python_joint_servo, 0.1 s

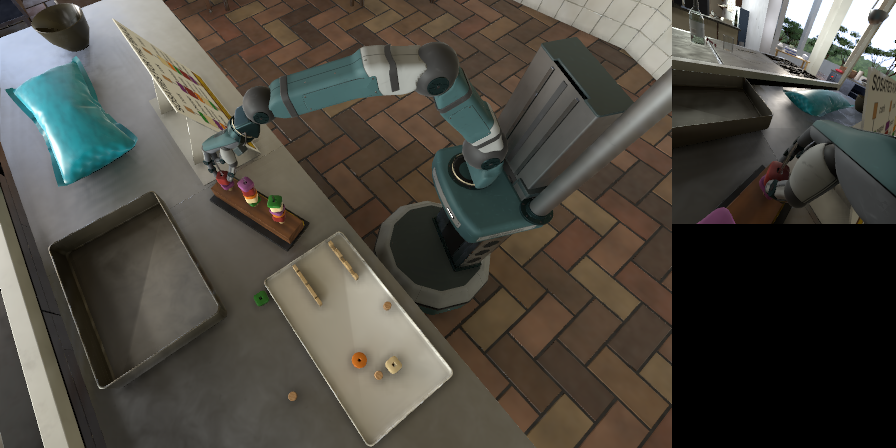R joints 8 32 73 34 31, 761 -66 110, 18 29 -94, 84 -53 0, 14, tips 15 28 124, 15 68 125, 7 45 62. Torso joints 504. Camera 583 477 810, -9 -43 -90, -97 23 -1
arm.servo_j([0.138, 0.561, 1.271, 0.587, 0.545])
arm.gripper.move(0.014)
arm.move_thumb(0.015, 0.028, 0.124)
arm.move_index(0.015, 0.068, 0.125)
arm.move_middle(0.007, 0.045, 0.062)
torso.move(0.504)

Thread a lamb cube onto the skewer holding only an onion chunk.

arm.servo_j([0.138, 0.563, 1.280, 0.575, 0.545])
arm.gripper.move(0.000)
arm.move_thumb(0.016, 0.037, 0.122)
arm.move_index(0.016, 0.058, 0.122)
arm.move_middle(0.007, 0.045, 0.063)
